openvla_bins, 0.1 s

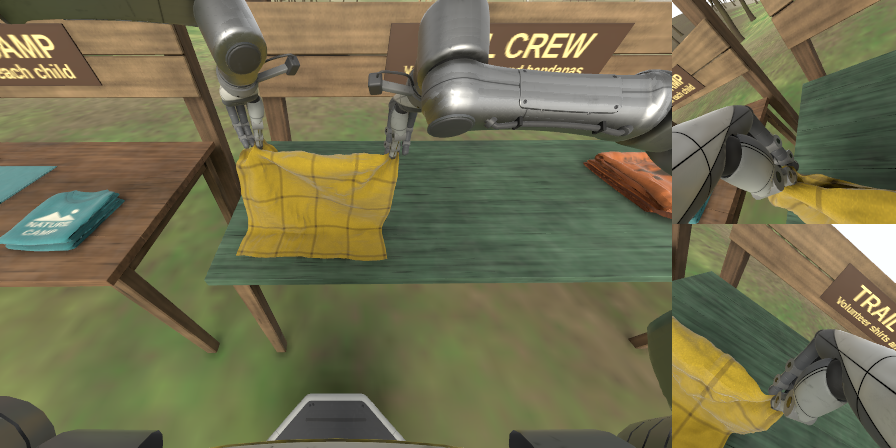R 126 -162 499, 0 66 75, 3 -75 66, 0, tips 17 43 134, 26 54 136, 7 52 135, -11 51 132. L -186 -196 538, 0 69 72, 51 62 -59, 0, tips 18 -45 134, 26 -56 136, 5 -54 135, -11 -51 132. Base. Head 0 46. Camera 1321, 0 -69 -72

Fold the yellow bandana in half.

128 124 124 126 128 128 0 128 128 128 128 128 128 128 128 128 128 128 128 125 126 121 128 126 126 0 128 128 128 128 128 128 128 128 128 128 128 128 128 128 128 128 128
